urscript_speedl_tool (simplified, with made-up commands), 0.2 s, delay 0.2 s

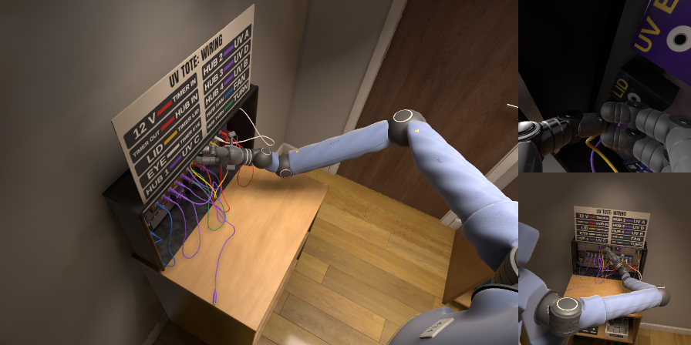R -162 831 709, -89 -37 -26, -45 79 42, 0, tips 0 -10 158, 15 5 158, -15 7 160. Base. Camera 1132, 5 79 61, 100 -7 0

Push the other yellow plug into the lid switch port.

speedl(in_tool([0.001, 0.002, 0.000, 0.00, 0.00, 0.00]), a=5)
rq_move(255)
set_thumb([0.000, 0.000, 0.000])
set_index([0.000, 0.000, 0.000])
set_middle([0.000, 0.000, 0.000])
set_base([0.000, 0.000, 0.00])
